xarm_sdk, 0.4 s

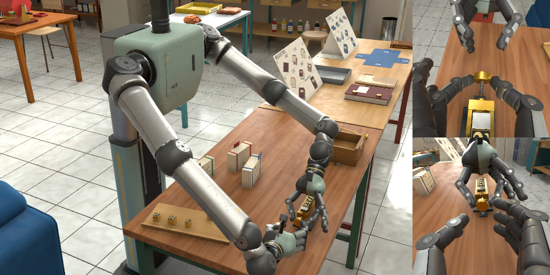R 641 -201 876, -5 98 -21, 100 5 0, 36, tips 0 -28 145, 23 26 147, 0 26 147, -23 26 147. L 640 -127 862, 4 -79 -62, -100 -5 0, 22, tips 0 22 144, 23 -77 145, 0 -18 146, -23 -77 145. Base. Camera 1003 -1197 1714, -49 75 -46, 85 53 -3
right.set_servo_cartesian([640.5, -201.1, 875.7, -179.0, -77.7, 91.8])
right.set_gripper_position(246)
right.move_thumb(0.0, -27.8, 145.0)
right.move_index(23.0, 26.5, 146.8)
right.move_middle(0.0, 26.4, 146.6)
right.move_ring(-23.0, 26.4, 146.7)
left.set_servo_cartesian([640.0, -126.7, 862.3, 179.7, -52.0, -86.8])
left.set_gripper_position(147)
left.move_thumb(0.0, 22.0, 144.3)
left.move_index(23.0, -77.4, 145.2)
left.move_middle(0.0, -17.6, 146.2)
left.move_ring(-23.0, -77.4, 145.1)
base.move(0.0, 0.0, 0.0)

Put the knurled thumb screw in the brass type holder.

right.set_servo_cartesian([640.5, -200.9, 875.8, -178.9, -77.7, 91.8])
right.set_gripper_position(248)
right.move_thumb(0.0, -28.6, 145.2)
right.move_index(23.0, 26.8, 146.9)
right.move_middle(0.0, 26.8, 146.7)
right.move_ring(-23.0, 26.8, 146.8)
left.set_servo_cartesian([639.6, -121.7, 862.1, 179.7, -52.1, -86.8])
left.set_gripper_position(48)
left.move_thumb(0.0, 8.7, 139.5)
left.move_index(23.0, -78.1, 144.4)
left.move_middle(0.0, 3.7, 136.8)
left.move_ring(-23.0, -78.2, 145.0)
base.move(-0.1, -0.1, 0.0)
